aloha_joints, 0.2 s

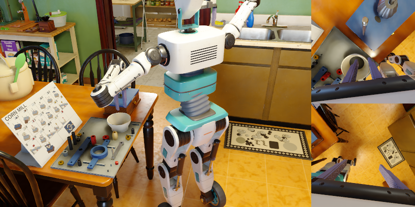R joints -9 128 32 100 -49 100 -152, 367 -355 1214, 0 0 -100, 0 -100 0, 128. L joints -31 66 19 143 67 -98 47, 243 343 878, 0 0 -100, 9 -100 0, 38. Torso joints 391. Base. Camera -1156 916 1732, 76 -43 -49, -51 -86 -3
[-0.542, 1.158, 0.331, 2.503, 1.162, -1.707, 0.818, 0.29, -0.160, 2.231, 0.565, 1.748, -0.856, 1.744, -2.652, 1.00, 0.391, 0.000, 0.000, 0.000]

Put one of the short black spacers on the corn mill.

[-0.553, 1.150, 0.344, 2.510, 1.159, -1.711, 0.815, 0.29, -0.151, 2.226, 0.564, 1.755, -0.856, 1.747, -2.648, 1.00, 0.391, -0.032, 0.000, 0.000]
